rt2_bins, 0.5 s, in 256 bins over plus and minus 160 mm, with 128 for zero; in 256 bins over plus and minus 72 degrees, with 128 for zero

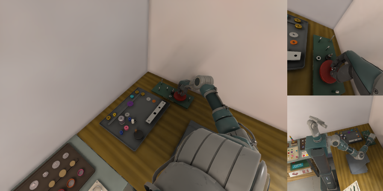R 337 -657 48, 4 0 -100, 89 -46 3, 6, tips 16 34 124, 25 58 127, 7 52 125, -10 43 56, -22 42 51. Base. Head -46 48. Camera 105 -62 683, 47 -48 -75, -72 -70 0

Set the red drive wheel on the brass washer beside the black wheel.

0 128 128 129 128 128 128 202 127 120 128 128 137 128 128 137 128 128 127 129 128 127 129 128 128 128 128 128
